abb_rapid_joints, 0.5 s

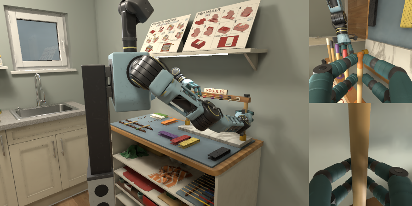R joints 49 5 -57 40 -6 23 -42, 704 48 1059, 69 72 0, -72 69 0, 6, tips 19 -11 131, 19 11 131, -19 10 131, -19 -12 132. L joints 16 34 10 108 83 -91 -43, 497 233 1152, 35 -74 -57, -28 50 -82, 4, tips 19 9 130, 19 -10 131, -19 -11 131, -19 9 131. Torso joints 841. Base. Camera -85 -911 1368, 25 95 -20, 96 -26 -2
T_ROB_R: MoveAbsJ [49.2,4.8,-56.7,39.6,-6.5,23.1,-42.4], vmax, fine, tool0;
T_ROB_R: g_MoveTo 5.6;
T_ROB_R: Set_thumb [18.7,-11.1,131.0];
T_ROB_R: Set_index [18.6,10.7,131.1];
T_ROB_R: Set_middle [-18.6,10.5,131.4];
T_ROB_R: Set_ring [-18.6,-12.2,131.6];
T_ROB_L: MoveAbsJ [15.6,33.7,9.7,108.2,83.0,-91.4,-43.1], vmax, fine, tool0;
T_ROB_L: g_MoveTo 3.5;
T_ROB_L: Set_thumb [18.8,9.5,130.4];
T_ROB_L: Set_index [18.6,-10.3,131.1];
T_ROB_L: Set_middle [-18.6,-10.5,131.1];
T_ROB_L: Set_ring [-18.6,9.1,131.1];
Set_torso [840.9];
Set_base [0.0,0.0,0.0];

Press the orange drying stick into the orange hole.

T_ROB_R: MoveAbsJ [49.5,4.2,-56.7,38.5,-6.5,23.6,-42.4], vmax, fine, tool0;
T_ROB_R: g_MoveTo 4.9;
T_ROB_R: Set_thumb [18.7,-10.7,130.8];
T_ROB_R: Set_index [18.6,10.6,131.4];
T_ROB_R: Set_middle [-18.6,10.4,131.7];
T_ROB_R: Set_ring [-18.6,-9.7,130.7];
T_ROB_L: MoveAbsJ [19.1,34.0,8.0,103.1,82.8,-91.4,-44.6], vmax, fine, tool0;
T_ROB_L: g_MoveTo 0.0;
T_ROB_L: Set_thumb [18.7,-7.3,121.6];
T_ROB_L: Set_index [18.6,18.2,114.1];
T_ROB_L: Set_middle [-18.6,18.1,114.0];
T_ROB_L: Set_ring [-18.6,-19.2,114.1];
